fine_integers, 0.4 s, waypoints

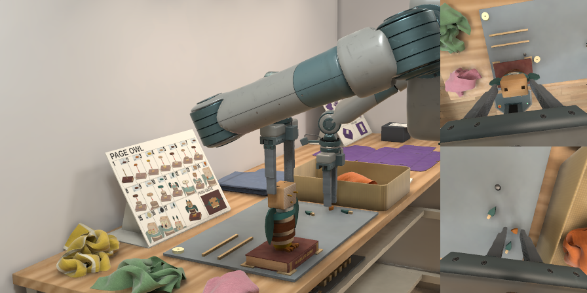R 580 -521 42, -1 0 -100, 8 -100 0, 36. L 511 -67 213, -1 0 -100, 4 -100 0, 90. Base. Camera -331 1461 680, 55 -81 -20, -83 -55 -3
57992,-52146,4221,-31341,-1328,77,3610,51105,-6691,21287,31401,573,-147,8992,0,0,0

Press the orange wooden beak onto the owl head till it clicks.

58021,-52122,2761,-31396,-1335,27,3610,51060,-6696,19485,31380,563,-71,8992,-2,1,2
